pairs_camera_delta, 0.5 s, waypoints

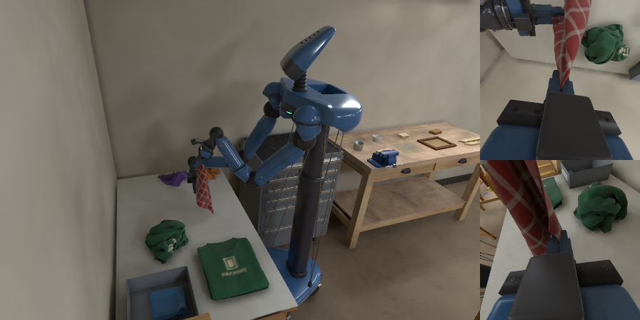R -262 183 1839, 17 77 -62, -98 4 -21, 6. L -244 26 1702, -55 73 42, 12 56 -82, 6. Base. Camera 1206, 3 -88 -48

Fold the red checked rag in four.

R: position x=-6 y=-30 z=+23 rotation rx=+11.6 ry=-0.4 rz=+6.5 grip=-1 | L: position x=+9 y=+14 z=-19 rotation rx=+6.5 ry=-16.6 rz=-6.8 grip=-1 | base forward=+0 left=-1 turn_left=+0.0
